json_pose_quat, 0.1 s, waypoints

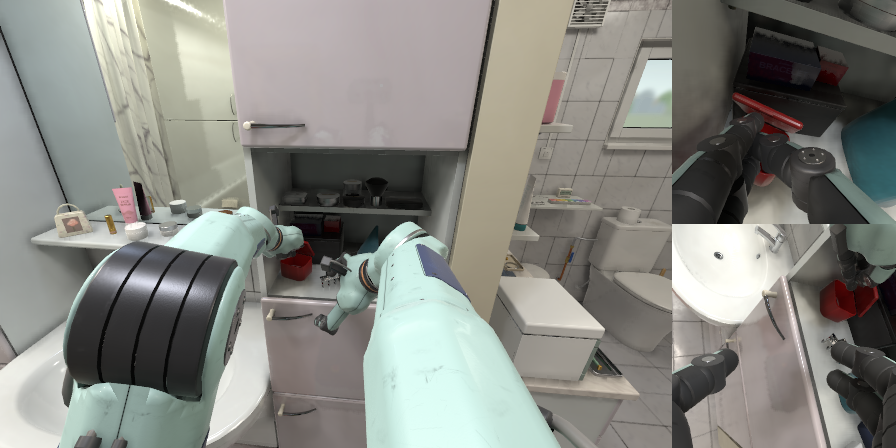R 585 73 114, 55 47 -69, 83 -26 49, 89, tips 0 -56 176, 15 55 178, -15 55 178. L 797 192 122, 84 -14 -53, 4 -95 32, 0, tips 0 -26 171, 15 -30 191, -15 -30 191. Camera 63 9 515, 91 9 -40, 10 -99 0
{"right": {"position": [0.585, 0.073, 0.114], "rotation": [0.007, 0.687, 0.610, 0.396], "gripper": 0.089, "thumb": [0.000, -0.056, 0.176], "index": [0.015, 0.055, 0.178], "middle": [-0.015, 0.055, 0.178]}, "left": {"position": [0.797, 0.192, 0.122], "rotation": [0.131, 0.869, 0.095, 0.467], "gripper": 0.000, "thumb": [0.000, -0.026, 0.171], "index": [0.015, -0.030, 0.191], "middle": [-0.015, -0.030, 0.191]}}

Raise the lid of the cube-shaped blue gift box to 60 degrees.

{"right": {"position": [0.584, 0.073, 0.114], "rotation": [0.006, 0.687, 0.610, 0.395], "gripper": 0.088, "thumb": [0.000, -0.057, 0.176]}, "left": {"position": [0.750, 0.199, 0.125], "rotation": [0.132, 0.868, 0.093, 0.470], "thumb": [0.000, -0.040, 0.159], "index": [0.015, -0.018, 0.190], "middle": [-0.015, -0.019, 0.190]}}
